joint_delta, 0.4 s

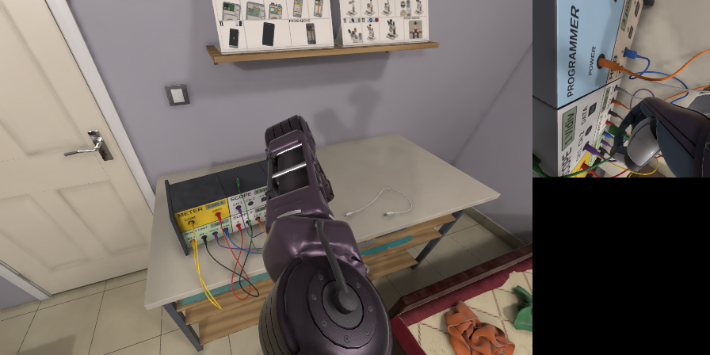R joints 103 64 140 82 -88 -72 8, 283 -547 950, 93 34 -13, -7 -17 -98, 0, tips 15 30 91, 16 45 92, 5 38 52, -8 36 47, -19 35 43. Torso joints 770. Base. Head -66 39. Camera 84 -83 1502, 31 -71 -63, -92 -40 0

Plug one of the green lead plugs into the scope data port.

R648658586410263639597500t503520487i504482486m500500500r500500500l500500500 T502 B500500500
